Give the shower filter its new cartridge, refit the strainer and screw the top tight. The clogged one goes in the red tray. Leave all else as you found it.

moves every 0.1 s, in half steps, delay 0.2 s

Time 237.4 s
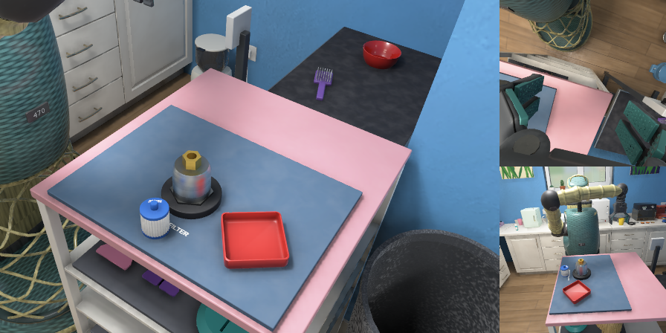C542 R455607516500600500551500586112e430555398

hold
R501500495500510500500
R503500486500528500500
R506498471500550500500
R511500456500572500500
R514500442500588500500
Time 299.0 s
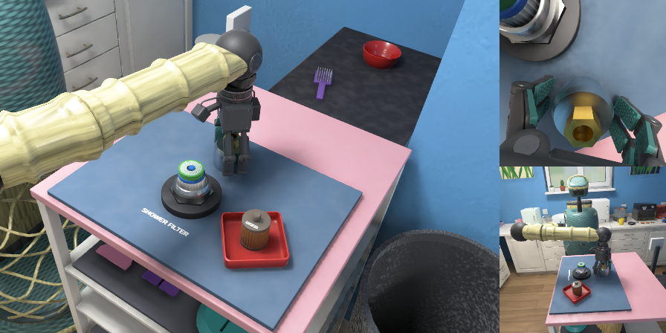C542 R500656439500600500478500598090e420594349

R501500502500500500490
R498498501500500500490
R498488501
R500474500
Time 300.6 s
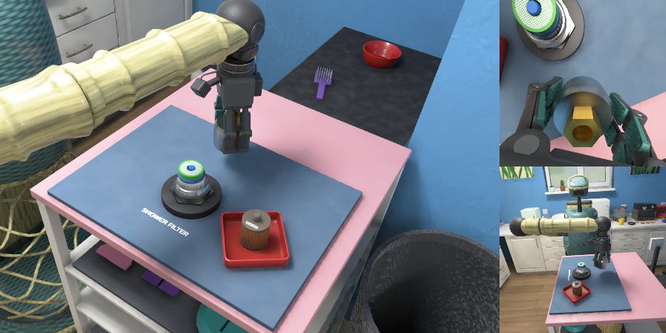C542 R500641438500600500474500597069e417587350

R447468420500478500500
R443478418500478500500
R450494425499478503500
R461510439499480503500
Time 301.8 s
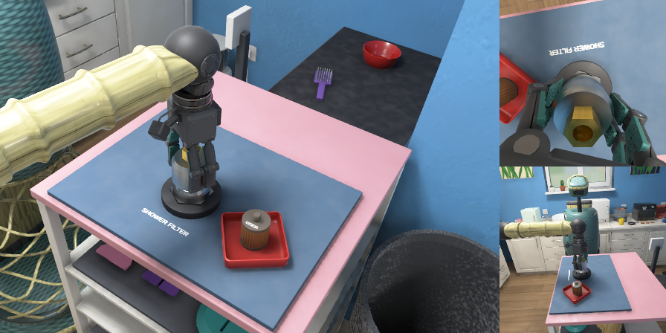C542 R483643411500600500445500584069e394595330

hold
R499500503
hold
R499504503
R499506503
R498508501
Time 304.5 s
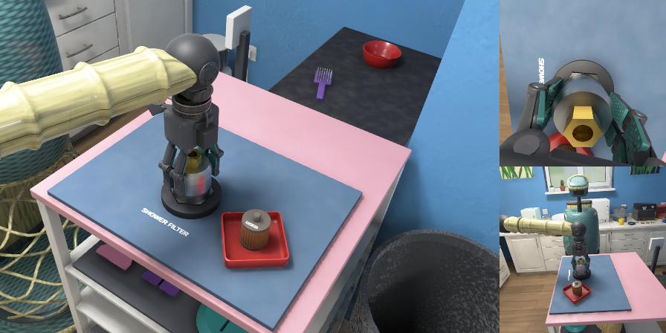C542 R483646412500600500575500567069e392585332

R499500498500604500500
R499500498501604502500
R499500498500604500500
R497500499498604501500
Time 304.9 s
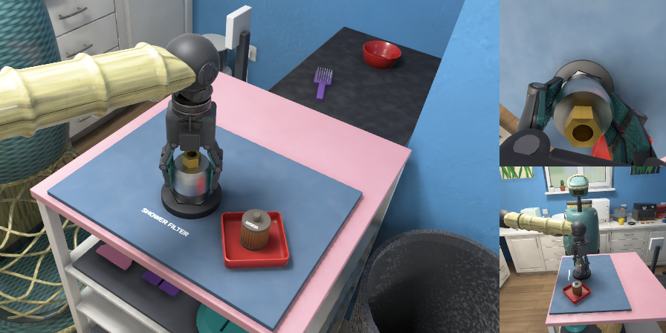C542 R483646412500600500600500493069e390578334

R497500499499604503500
R497500499499602503500
R497500499501604502500
R497500499501606502500
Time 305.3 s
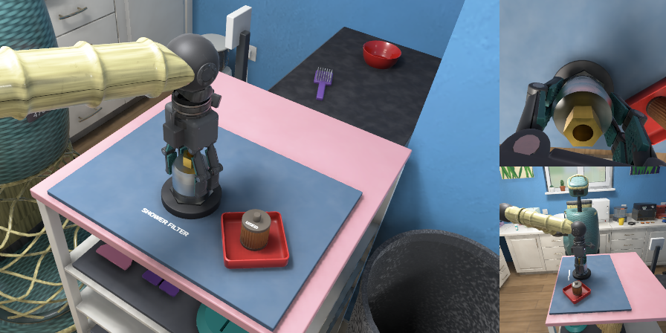C542 R483646411501600500565500424069e388569338

R497500499501606502500
R498500501499608503500
R498500501499610503500e496456535
R498500501501608502500
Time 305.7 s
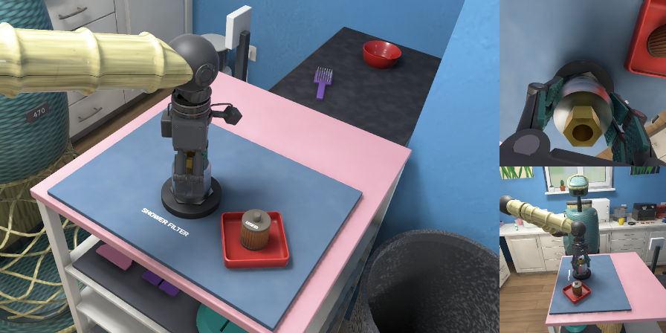C542 R483646411501600500489500401069e386559344

R498500501500608500500
R498500501500608500500
R498500501498608501500
R500500500498608501500
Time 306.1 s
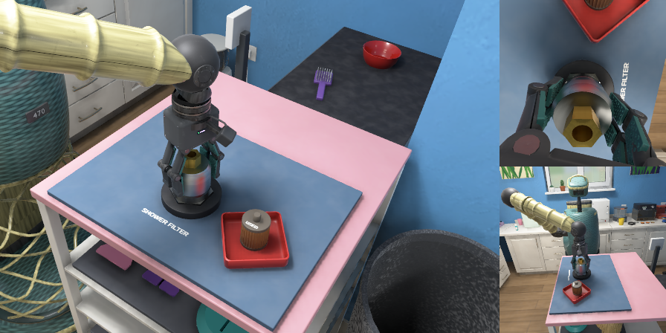C542 R483646411500600500419500442069e385549353

R500500500500608500500
R500500500498608501500
R500500500499608503500
R500500500499610503500
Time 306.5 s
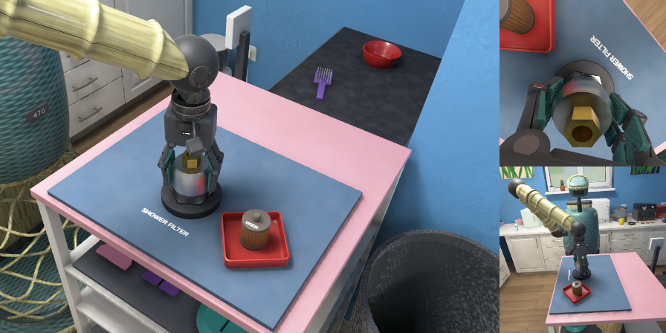C542 R483646411501600501402500521069e383537365

R500500500499598503500
R500500500498570501500
R500500500498542501500
R502500499500520500500
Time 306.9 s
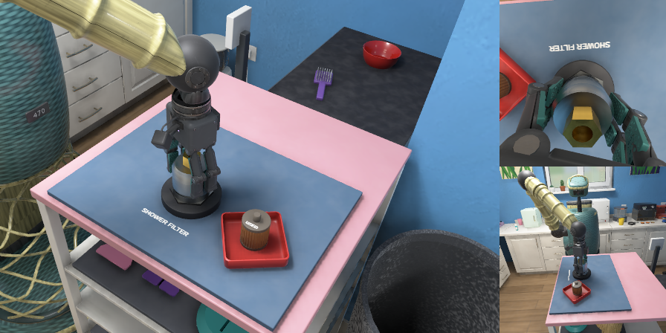C542 R483646411500600500444500583069e384526381

R502500499501508502513
hold
hold
hold
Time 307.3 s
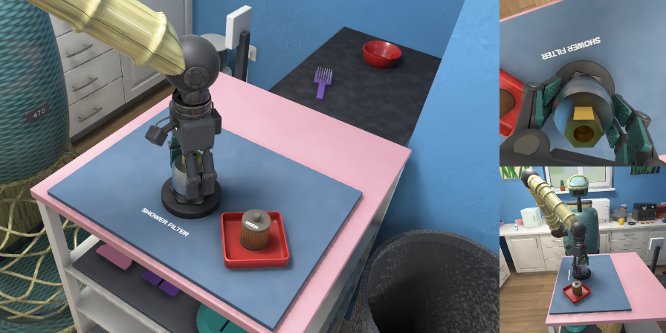C542 R483646411500600500457500590082e384524387

hold
hold
R498500501499454498500
R498500501499408498500
R501500497500392500500
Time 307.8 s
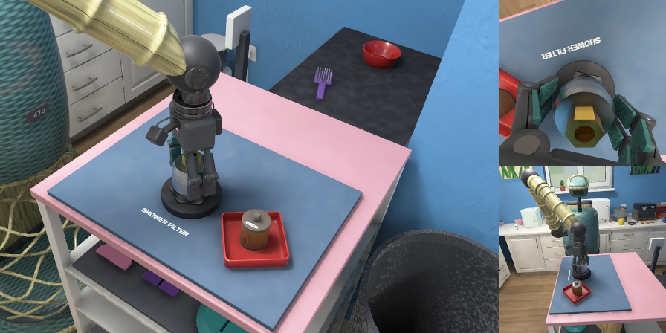C542 R483646411500600500452500588082e384524387

R502500499500392500500
R499500503500392500500
R498500501500392500500
R499500498500392500500
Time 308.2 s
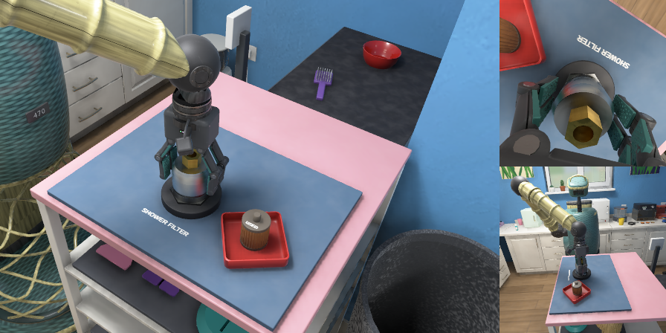C542 R483646411500600500403500525082e384534370

R500500500500394500500
R501500502500392500500
R501500502500392500500
R500502500500394500500
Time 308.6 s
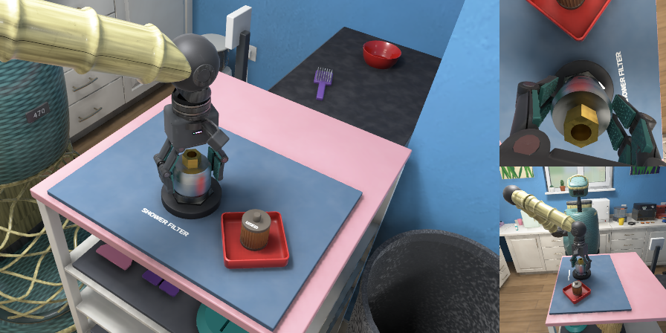C542 R482646411500600500416500446082e384545356

R500502500500392500500
R500500500500392500500
R501500502501392502500
R501500502501392502500
